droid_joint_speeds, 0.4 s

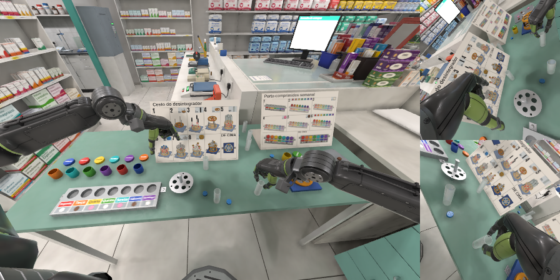R joints 76 54 -86 120 65 -54 25, 439 -122 80, -1 0 -100, 70 71 -1, 11, tips 15 28 124, 16 64 125, 6 44 69, -10 40 62, -21 39 56. L joints 95 72 -83 116 90 -63 11, 453 250 202, 0 0 -100, -82 58 0, 65, tips 15 7 124, 15 -101 125, 6 -43 74, -10 -40 66, -21 -39 59. Torso joints 459. Base. Camera 106 17 556, 74 14 -65, 19 -98 0

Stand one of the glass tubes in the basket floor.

[0.07, 0.02, 0.05, 0.00, 0.12, -0.05, -0.06, 1.00, 0.000, 0.000, 0.000, 0.000, -0.002, 0.001, 0.000, 0.000, -0.011, 0.001, 0.002, -0.010, -0.002, 0.002, -0.007, 0.00, 0.00, 0.00, 0.00, 0.00, 0.00, 0.00, 0.33, 0.000, 0.000, 0.000, 0.000, 0.000, 0.000, 0.000, 0.000, 0.000, 0.000, 0.000, 0.000, 0.000, 0.000, 0.000, 0.000, 0.000, 0.000, 0.000]
